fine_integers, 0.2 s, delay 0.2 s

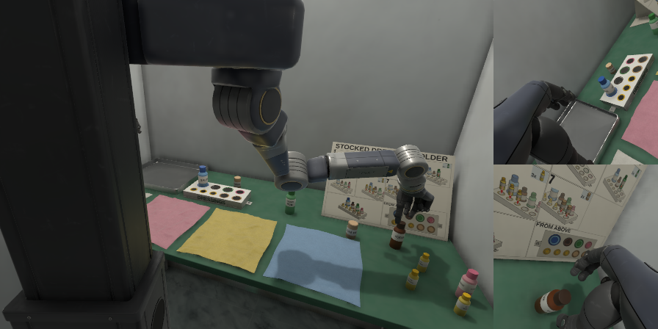R 285 -715 119, 0 0 -100, 57 -82 0, 56, tips 15 11 125, 23 82 125, 7 83 125, -10 40 66, -22 39 59. L 522 236 288, 15 -21 -97, -56 79 -26, 96, tips 15 12 123, 21 -106 124, 4 -106 125, -13 -107 122, -28 -104 102. Base. Camera -396 -202 541, 93 -2 -36, -1 -100 3
28510,-71549,11922,29923,9450,-12,5605,1531,1147,12462,2341,8230,12521,670,8275,12546,-965,4031,6568,-2160,3918,5918,52175,23648,28791,-9173,29002,-3821,9600,1507,1201,12308,2110,-10569,12422,401,-10623,12529,-1253,-10688,12155,-2814,-10439,10221,0,0,0

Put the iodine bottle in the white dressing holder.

28451,-71469,9552,29925,9449,-10,5589,1537,1236,12505,2369,8192,12599,674,8279,12542,-969,4031,6534,-2141,3915,5916,52167,23642,28796,-9175,29004,-3827,9600,1505,1200,12308,2110,-10568,12423,401,-10622,12529,-1254,-10689,12155,-2815,-10438,10221,0,0,0
